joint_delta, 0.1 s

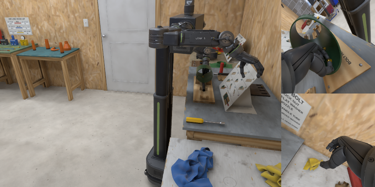R joints 68 101 -68 119 73 -43 28, 459 -437 1252, 21 0 -98, 98 1 21, 45, tips 12 11 105, 18 67 105, 3 68 105, -11 68 102, -23 70 92. L joints -60 32 29 118 83 -71 -100, 130 343 937, 1 1 -100, -19 98 1, 2, tips 15 -27 90, 15 -49 92, 5 -36 58, -8 -34 52, -17 -33 47. Torso joints 927. Base. Camera 408 -1439 1595, -41 80 -43, 90 44 -3

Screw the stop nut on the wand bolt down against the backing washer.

R500499501498501499499499t500500500m500500500r500500500 L523731364489528473337498t502485491i503515491m500500498r500500499l500500498 B500500500
